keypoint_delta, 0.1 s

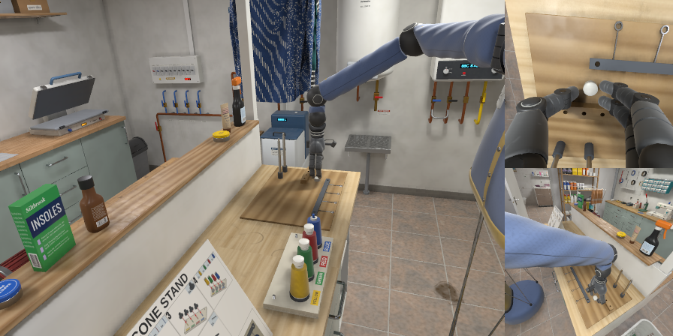R 258 688 1511, 1 100 0, -35 1 -94, 35, tips 0 -29 177, 15 28 178, -15 29 179. Base. Camera 1600, -3 39 92, 100 7 0

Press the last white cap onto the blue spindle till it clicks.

R501514500496500491502500508t500505500i500494500m500494500 B500500500
